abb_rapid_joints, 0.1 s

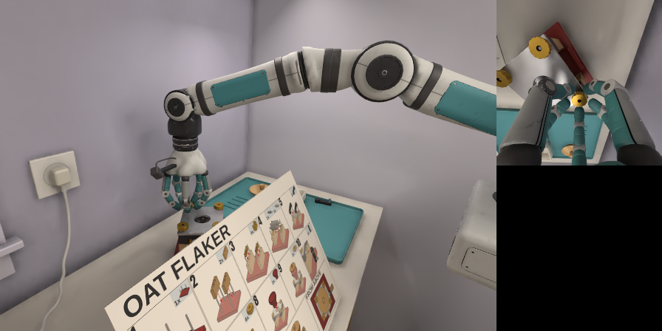R joints -29 63 45 0 72 68, 701 354 908, 0 0 -100, 78 -63 0, 32, tips 0 -24 146, 23 -8 146, 14 20 147, -14 19 146, -23 -7 147. Torso joints 661. Base. Camera 166 722 1259, 62 -70 -36, -73 -68 4
MoveAbsJ [-28.8,63.4,44.9,0.2,71.6,67.5], vmax, fine, tool0;
g_MoveTo 31.8;
Set_thumb [0.0,-23.9,146.3];
Set_index [23.0,-7.9,146.2];
Set_middle [14.1,19.8,146.9];
Set_ring [-13.7,19.1,146.4];
Set_little [-22.6,-7.2,146.5];
Set_torso [660.8];
Set_base [0.0,0.0,0.0];

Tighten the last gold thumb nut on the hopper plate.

MoveAbsJ [-28.9,63.4,45.0,0.1,71.6,41.1], vmax, fine, tool0;
g_MoveTo 31.3;
Set_thumb [0.0,-24.6,145.9];
Set_index [22.4,-7.9,146.1];
Set_middle [13.9,19.8,146.9];
Set_ring [-13.8,19.2,146.5];
Set_little [-23.0,-6.7,146.2];
